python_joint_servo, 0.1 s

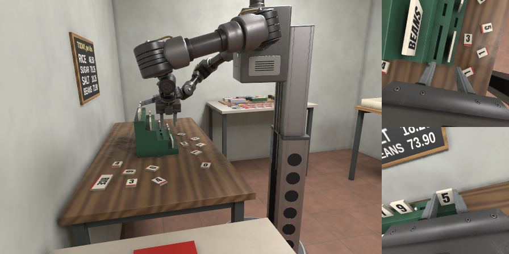R joints 60 48 -104 101 35 -34 -111, 663 -254 209, 94 26 -23, 26 -97 -2, 35. L joints 76 23 -93 113 -66 -19 -82, 450 52 157, 10 -34 -94, -96 -26 0, 47. Torso joints 844. Base. Camera 240 1108 419, 10 -96 -25, -100 -9 -4
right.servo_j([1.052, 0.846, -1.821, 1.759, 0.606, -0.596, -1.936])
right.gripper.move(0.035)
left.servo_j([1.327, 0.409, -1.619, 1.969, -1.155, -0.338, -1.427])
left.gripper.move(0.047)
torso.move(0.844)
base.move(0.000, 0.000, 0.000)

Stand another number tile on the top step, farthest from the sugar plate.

right.servo_j([1.037, 0.839, -1.826, 1.753, 0.651, -0.587, -1.982])
right.gripper.move(0.050)
